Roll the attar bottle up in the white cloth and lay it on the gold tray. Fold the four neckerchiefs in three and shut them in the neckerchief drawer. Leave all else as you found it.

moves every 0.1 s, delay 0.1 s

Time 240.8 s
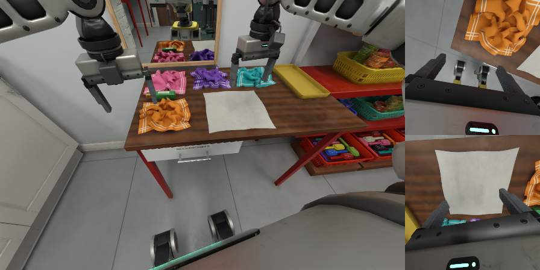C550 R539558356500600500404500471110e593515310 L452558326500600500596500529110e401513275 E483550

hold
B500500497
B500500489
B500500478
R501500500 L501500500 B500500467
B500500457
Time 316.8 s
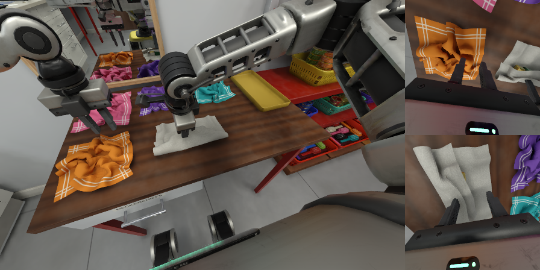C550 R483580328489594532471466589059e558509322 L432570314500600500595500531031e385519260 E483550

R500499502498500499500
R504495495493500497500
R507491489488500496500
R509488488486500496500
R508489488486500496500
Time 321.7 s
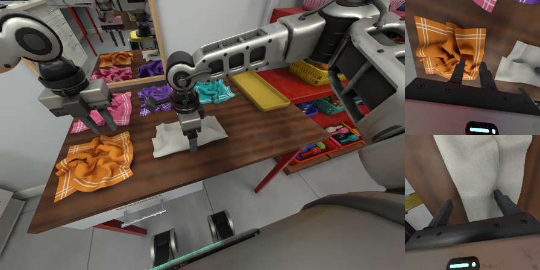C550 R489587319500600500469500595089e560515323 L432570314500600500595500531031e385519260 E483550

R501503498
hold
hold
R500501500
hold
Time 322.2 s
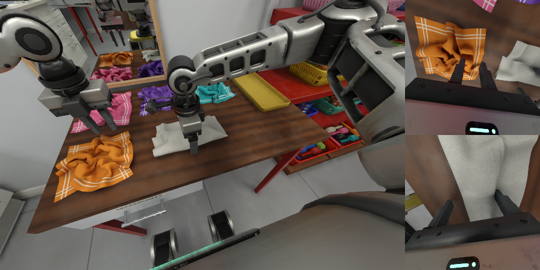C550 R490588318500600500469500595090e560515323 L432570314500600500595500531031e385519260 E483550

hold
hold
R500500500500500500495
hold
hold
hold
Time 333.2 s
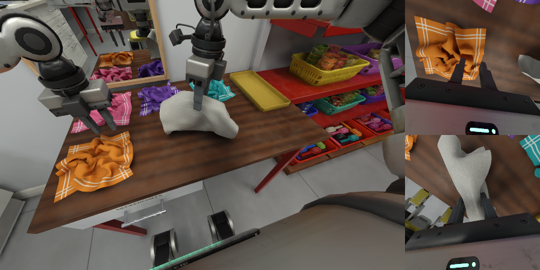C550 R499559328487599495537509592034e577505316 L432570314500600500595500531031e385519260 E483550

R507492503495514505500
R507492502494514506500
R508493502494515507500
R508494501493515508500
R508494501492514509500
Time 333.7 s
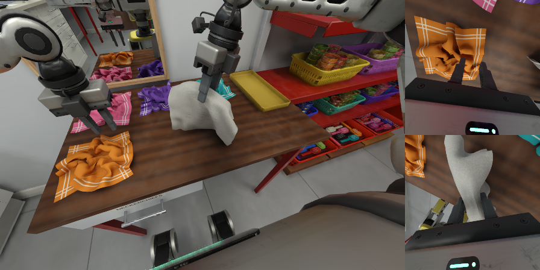C550 R503555330474596491559523577034e586507313 L432570314500600500595500531031e385519260 E483550

R508494501491513510500
R507494501490513510500
R507494500490513510500
R507494500490513510500
R507495500489511510500
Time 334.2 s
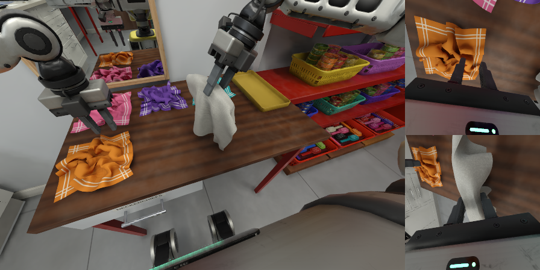C550 R507552330455588485570546555034e596512308 L432570314500600500595500531031e385519260 E483550

R507496500489510509500
R506496500490509508500
R506497499490508507500
R505497500491507507500
R504497501493506505500
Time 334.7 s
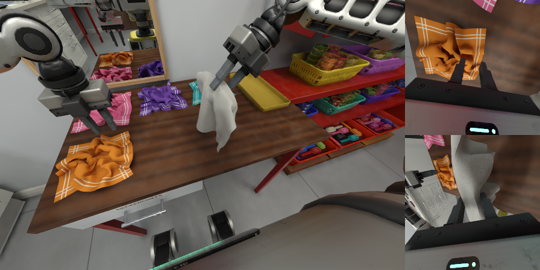C550 R510549330438576479569565531034e604517302 L432570314500600500595500531031e385519260 E483550

R503498500496504503500
hold
hold
hold
hold
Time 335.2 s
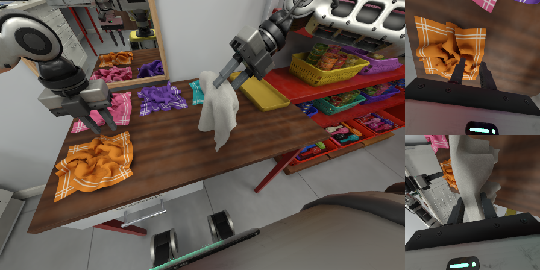C550 R511549330433571478567571522034e606519300 L432570314500600500595500531031e385519260 E483550

hold
hold
hold
hold
hold
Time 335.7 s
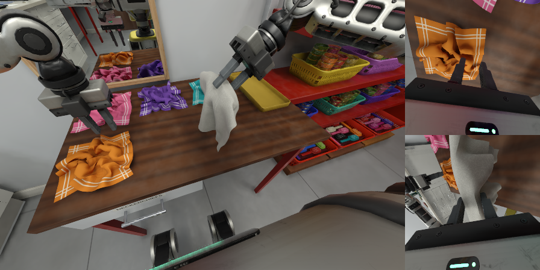C550 R511549330433571478567571522034e606519300 L432570314500600500595500531031e385519260 E483550

hold
hold
R495506499499500503500
R490513497498500506500e499504501
R487519495497500507500e500507501
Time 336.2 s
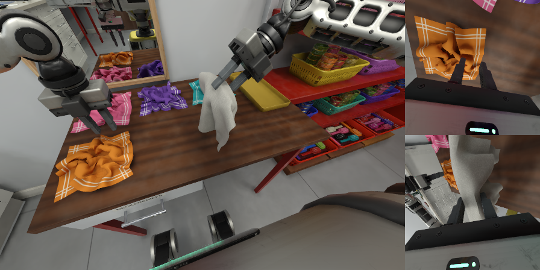C550 R509551330430568477564574521034e606520300 L432570314500600500595500531031e385519260 E483550

R486519495497500508500e499508502
R485520495498500508500
R484520495498500507500
R484518494498500506500
R484517494498500505500
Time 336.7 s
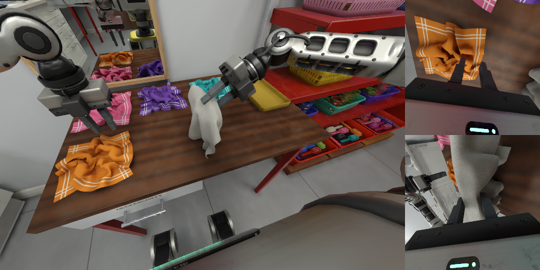C550 R502561327423558474555582518034e605524302 L432570314500600500595500531031e385519260 E483550

R484516494499500504500
R483516494499500504500
R482516494499500504500
R482515495499500503500
R481514494
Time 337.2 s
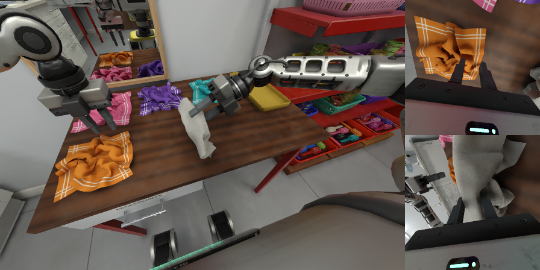C550 R493570324418551473548586516034e601529306 L432570314500600500595500531031e385519260 E483550

R481513494499500501500
R479512493
R478512493
R477511492
R477510492
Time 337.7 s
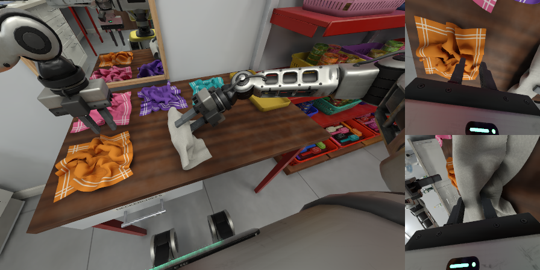C550 R482577320418550472547587516034e594532311 L432570314500600500595500531031e385519260 E483550

R480509493
R484508494
R491504497
hold
hold
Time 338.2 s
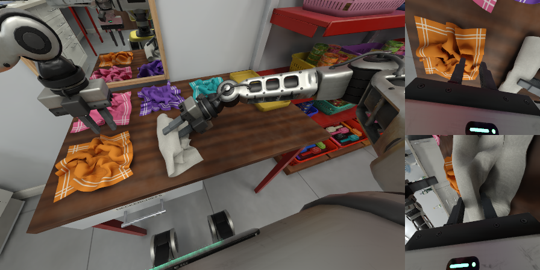C550 R473580317418550472547587515034e586534316 L432570314500600500595500531031e385519260 E483550

R500500500
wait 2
R501503501
R502505501500500501500
R503506501
R503506501500500501500
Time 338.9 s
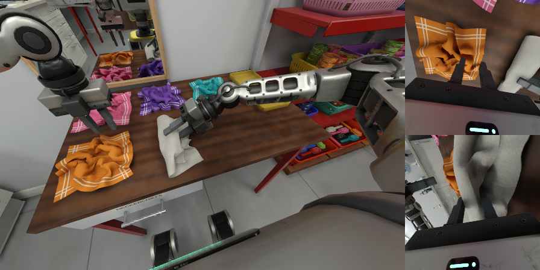C550 R474582318418549472547587515034e586535316 L432570314500600500595500531031e385519260 E483550

R502506500
R502505500
hold
hold
hold
R500500500500500500510
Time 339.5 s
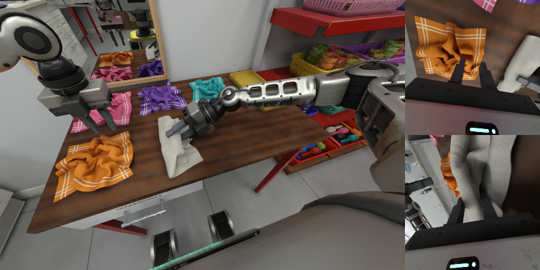C550 R475584318417549472546587516034e587537315 L432570314500600500595500531031e385519260 E483550

R499499500500500500508
R499499499500500500509
R498500499
R499499500
R506496502
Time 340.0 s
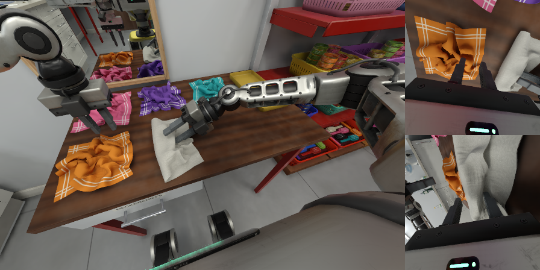C550 R474583318417548473546588515047e587537315 L432570314500600500595500531031e385519260 E483550

R512492504
R517490505
R517491505
R511493504
R504497502
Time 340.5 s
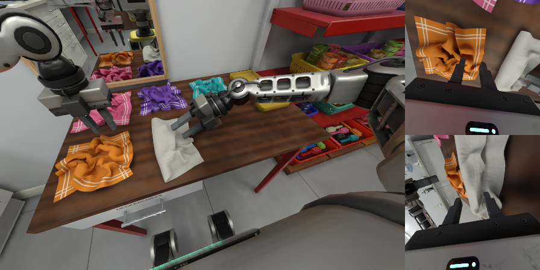C550 R481579320417549473546587515047e592535312 L432570314500600500595500531031e385519260 E483550

hold
hold
R499498498501500495500
R498496497503500490503
R497493496505500487500e488468508 Le500499500
R498493497505500486504e485465508
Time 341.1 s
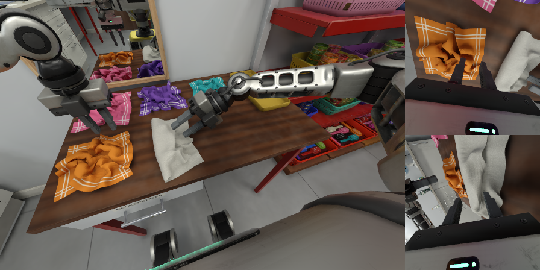C550 R481578319422557474554582518050e590527314 L432570314500600500595500531031e385519260 E483550

R498493496505500485500e482463507
R497494496505500484500
R497494496506500483500
R497494496506500483500
R496496496505500483500
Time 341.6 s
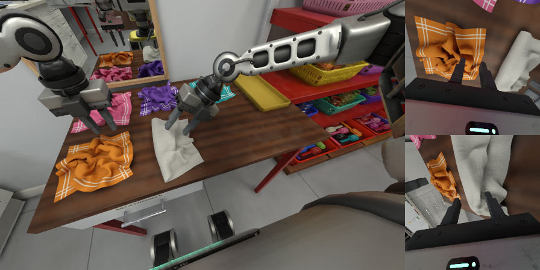C550 R480574317442579481575561525053e578508317 L432570314500600500595500531031e385519260 E483550

R495499496505500484500
R495502496506500484500
R494503496506500483500
R493504495506500482500
R492506495506500483500
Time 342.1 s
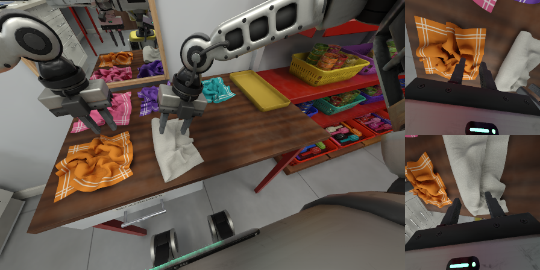C550 R477575316466593489589536530053e563497317 L432570314500600500595500531031e385519260 E483550

R492506495505500484500
R492506496505500485500
R493505496504500487500
R495505496503500489500
R497503498502500494500
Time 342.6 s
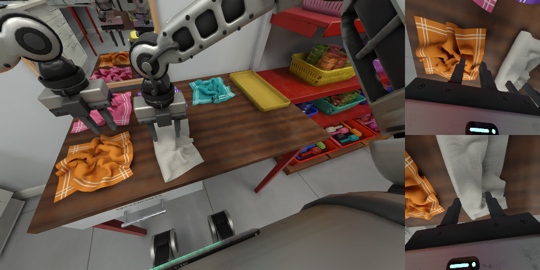C550 R473577313494600498595506531053e542492314 L432570314500600500595500531031e385519260 E483550

hold
hold
R500504500
R500508500
R500512500
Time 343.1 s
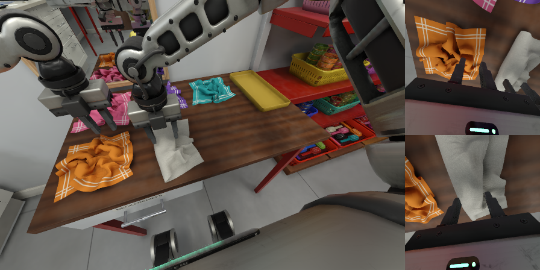C550 R472579313500600500595500531053e537492313 L432570314500600500595500531031e385519260 E483550

R500513500
R500513500
R500513500
R501513500e494503500
R502516500
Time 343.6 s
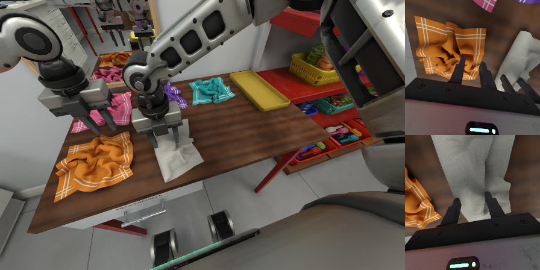C550 R472584313499600500595501532053e536494315 L432570315500600500595500531031e385519260 E483550

R502516500
hold
hold
hold
hold
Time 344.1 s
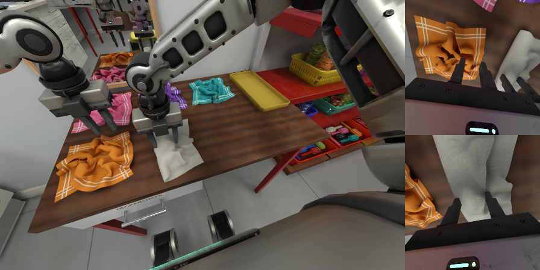C550 R471584313496600500595504532053e536494315 L432570315500600500595500531031e385519260 E483550

hold
R503510500
R503504499
R502499499
R501494499
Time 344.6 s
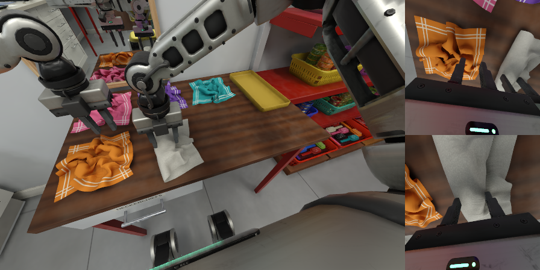C550 R472584313497600499595503532053e536494314 L432570314500600500595500531031e385519260 E483550

R500494499
hold
R500499500
hold
R499500500500500500503 L500500500500500499507
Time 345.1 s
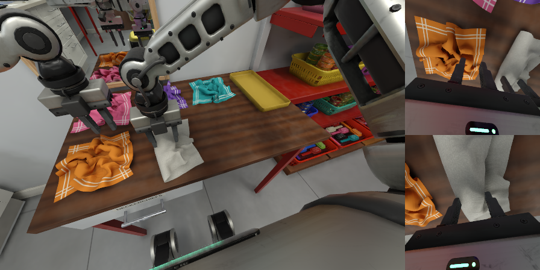C550 R472582312500600500595500532053e536492313 L432570314500600500595500531031e385519260 E483550

R497500501 L498495499502500495500
R495499501 L495490497504500490510
R493498500 L492487496505500486500
R492497500 L492485496505500484508
R492498500 L493484496505500483500
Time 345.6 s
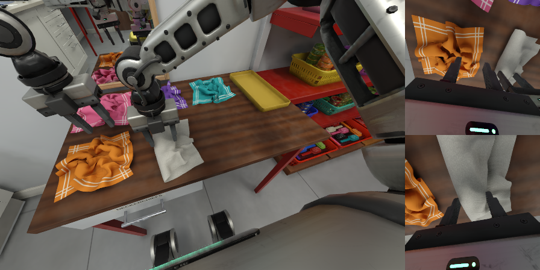C550 R470582313500600500595500532056e534493313 L430565313516599506594483531055e379521250 E483550

R493498500500500500503 L495484496506500482500
L496485497506500482500
R498501500 L498485497506500483500
R500504500 L500485498506500483500
R500506500 L501485498506500482500
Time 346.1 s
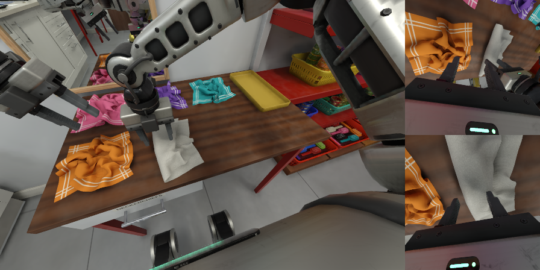C550 R467581313500600500595500532059e532494313 L428557311546587516583451527055e374525237 E483550

R500508500 L501486499505500482500
R500509500 L500486499505500483500
R500508500 L500488499505500485500
R500507500 L500490498504500488500
L500495499502500493500
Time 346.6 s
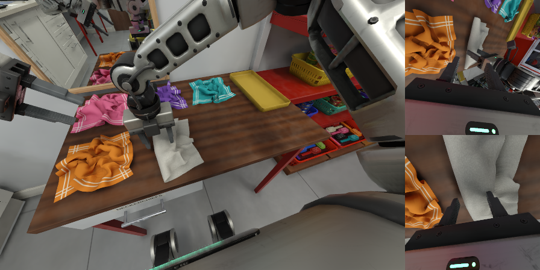C550 R467585313500600500595500531059e531495313 L428550311568569523566428522055e373528230 E483550

hold
hold
L500500500500500500500
R500501500
R500505500
R500509500
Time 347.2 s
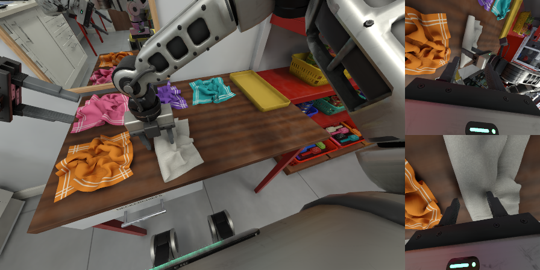C550 R467586313500600500595500531059e531496314 L428548311573564524561423520055e372529229 E483550

R500507500
hold
hold
hold
hold
R500500500500500500493
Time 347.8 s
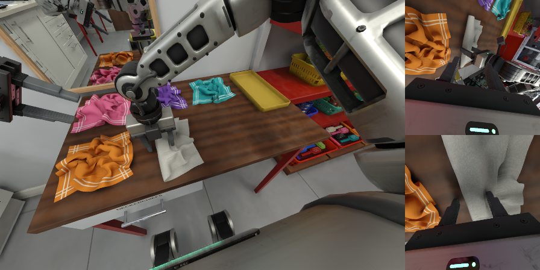C550 R467588313500600500595500532059e530497314 L428549311573564524561423520055e372529229 E483550

hold
hold
R499500500500500500493
hold
R500500500500500500493
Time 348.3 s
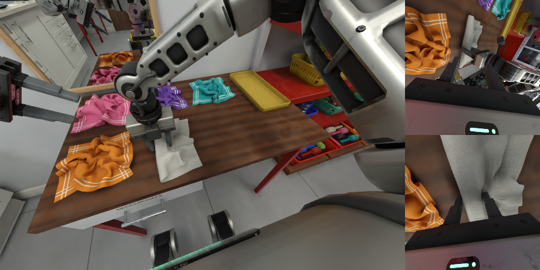C550 R467588313500600500595500532045e530497314 L428549311573564524561423520055e372529229 E483550

hold
R500500500500500500493
hold
R500500500500500500493
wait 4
R503487501499500504500 L502499500501500498500
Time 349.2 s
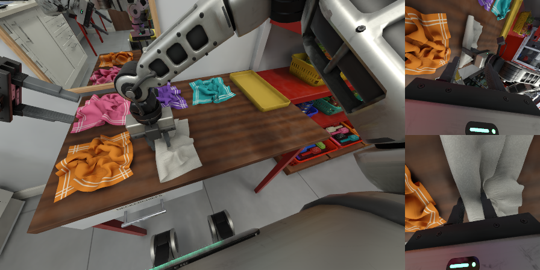C550 R467588313500600500595500532034e530497314 L428549311573564524561423520055e372529229 E483550

R507473501497500508500 L504498499501500497500
R510464501496500511500 L506497499501500496500
R511464500496500512500 L506498499502500495500
R510468500496500513500 L507498499502500495500
R510473500496500513500 L507497499502500495500
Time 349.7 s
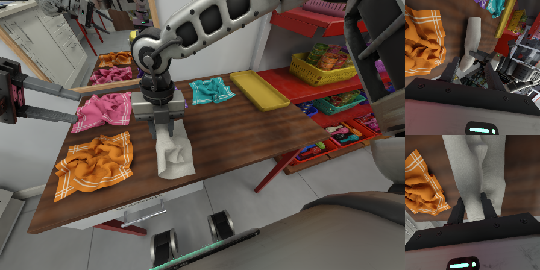C550 R471573313483598495593518531034e545492315 L431548310577559526556419518055e372530228 E483550

R510478501495500513500 L508497500502500495500e499499496
R509480501495500514500 L508497500501500495500
R510481500495500515500 L509497500501500495500
R510482500495500515500 L509497500502500495500
R509484500495500515500 L510497500502500495500
